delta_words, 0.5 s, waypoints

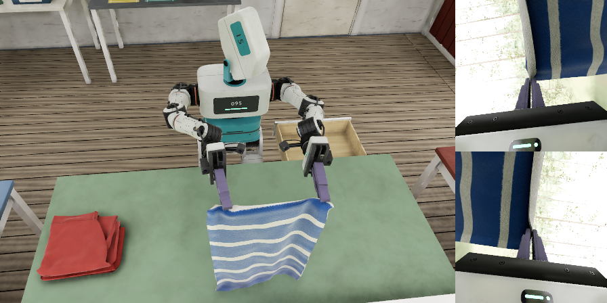R 8 733 455, 21 1 -98, -1 -100 -1, 6. L 260 732 480, -1 0 -100, 0 100 0, 4. Base. Camera 2125, 1 75 66, 100 -1 0

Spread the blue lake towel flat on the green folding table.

R left 6 down 30 away 20 tipaway 1 ccw 1 open 1 L right 1 down 29 away 21 tipaway 1 cw 1 close 4 B500500500
